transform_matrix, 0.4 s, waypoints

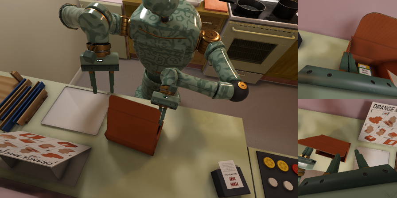R 658 -104 299, 42 10 -90, 44 -89 11, 45. L 651 106 151, 93 1 -37, 2 -100 2, 2. Base. Camera 929 124 711, -56 -13 -82, -28 96 4
right matrix: 0.791 0.445 0.421 0.658 0.447 -0.889 0.101 -0.104 0.419 0.109 -0.901 0.299; gripper: 0.045
left matrix: 0.371 0.020 0.928 0.651 0.023 -1.000 0.013 0.106 0.928 0.016 -0.371 0.151; gripper: 0.002
base: 0.000 0.000 0.000

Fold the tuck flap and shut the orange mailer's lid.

right matrix: 0.650 0.647 0.399 0.701 0.656 -0.742 0.137 -0.050 0.385 0.172 -0.907 0.294; gripper: 0.077
left matrix: 0.364 0.030 0.931 0.652 0.017 -1.000 0.025 0.106 0.931 0.007 -0.364 0.151; gripper: 0.000
